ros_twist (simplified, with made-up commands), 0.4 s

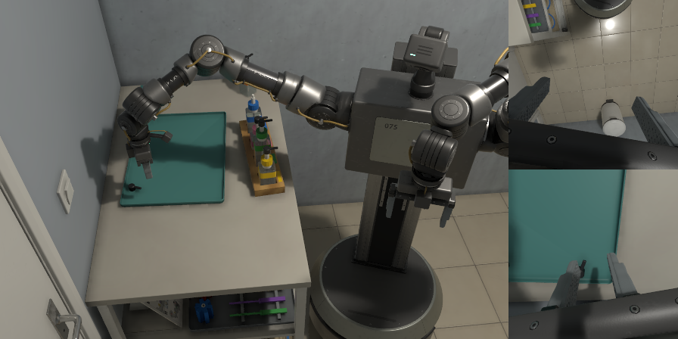R 278 -777 120, 0 1 -100, 85 53 0, 37. L 458 22 333, 0 0 -100, 0 100 0, 110. Base. Camera 1311 -91 1289, -67 -22 -71, -27 96 -4

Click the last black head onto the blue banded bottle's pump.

right_twist: {linear: {x: -0.012, y: -0.166, z: -0.098}, angular: {x: 0.00, y: 0.01, z: -0.35}}
right_gripper: {position: 0.037}
left_twist: {linear: {x: 0.000, y: 0.000, z: 0.000}, angular: {x: 0.00, y: 0.00, z: 0.00}}
left_gripper: {position: 0.110}
cmd_vel: {linear: {x: 0.000, y: 0.000}, angular: {z: 0.000}}
